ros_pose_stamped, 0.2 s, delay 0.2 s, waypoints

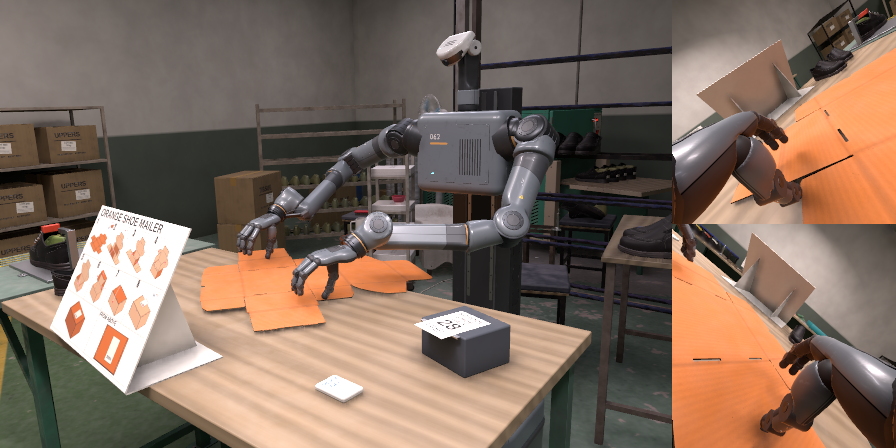R 507 -483 816, 38 -1 -93, 93 0 38, 69, tips 18 1 124, 27 87 125, 6 87 125, -16 87 121. L 677 -96 814, 31 -22 -92, -83 41 -38, 62, tips 15 -10 124, 27 -89 125, 6 -89 125, -16 -90 121. Base. Camera 1584 754 1239, -75 -63 -21, -64 77 -4
right_pose: {position: {x: 0.5067, y: -0.4831, z: 0.8164}, orientation: {x: 0.694, y: 0.694, z: 0.132, w: 0.139}}
right_gripper: {position: 0.0691}
right_thumb: {thumb_x: 0.0183, thumb_y: 0.0015, thumb_z: 0.1237}
right_index: {index_x: 0.0272, index_y: 0.0868, index_z: 0.1251}
right_middle: {middle_x: 0.0056, middle_y: 0.0873, middle_z: 0.1246}
right_ring: {ring_x: -0.0162, ring_y: 0.0871, ring_z: 0.1211}
left_pose: {position: {x: 0.6766, y: -0.0964, z: 0.8143}, orientation: {x: -0.513, y: 0.836, z: -0.180, w: 0.076}}
left_gripper: {position: 0.0623}
left_thumb: {thumb_x: 0.0152, thumb_y: -0.0104, thumb_z: 0.1237}
left_index: {index_x: 0.0274, index_y: -0.0891, index_z: 0.1247}
left_middle: {middle_x: 0.0056, middle_y: -0.0894, middle_z: 0.1246}
left_ring: {ring_x: -0.0165, ring_y: -0.0901, ring_z: 0.1212}
base: {forward: 0.0000, left: 0.0000, turn_left: 0.000}

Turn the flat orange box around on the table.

right_pose: {position: {x: 0.5085, y: -0.4845, z: 0.8115}, orientation: {x: 0.695, y: 0.695, z: 0.129, w: 0.136}}
right_gripper: {position: 0.0623}
right_thumb: {thumb_x: 0.0166, thumb_y: 0.0080, thumb_z: 0.1236}
right_index: {index_x: 0.0269, index_y: 0.0869, index_z: 0.1251}
right_middle: {middle_x: 0.0056, middle_y: 0.0874, middle_z: 0.1246}
right_ring: {ring_x: -0.0166, ring_y: 0.0875, ring_z: 0.1211}
left_pose: {position: {x: 0.6835, y: -0.0975, z: 0.8107}, orientation: {x: -0.508, y: 0.835, z: -0.191, w: 0.089}}
left_gripper: {position: 0.0827}
left_thumb: {thumb_x: 0.0155, thumb_y: 0.0039, thumb_z: 0.1235}
left_index: {index_x: 0.0282, index_y: -0.0967, index_z: 0.1246}
left_middle: {middle_x: 0.0056, middle_y: -0.0966, middle_z: 0.1246}
left_ring: {ring_x: -0.0172, ring_y: -0.0965, ring_z: 0.1211}
base: {forward: 0.0012, left: 0.0000, turn_left: 0.001}
